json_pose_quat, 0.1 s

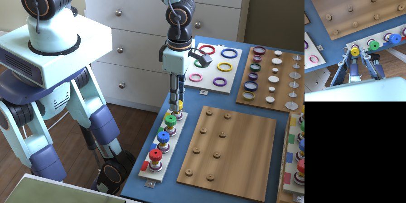R 372 133 79, 0 0 -100, 30 -95 0, 31. Base. Camera 949 -699 873, -49 61 -62, 78 63 0
{"arm": {"position": [0.372, 0.133, 0.079], "rotation": [0.000, -0.988, -0.154, -0.001], "gripper": 0.031}, "base": [0.000, 0.000, 0.000]}

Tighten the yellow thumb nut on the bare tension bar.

{"arm": {"position": [0.373, 0.133, 0.077], "rotation": [0.000, -0.997, 0.076, -0.001], "gripper": 0.021}}
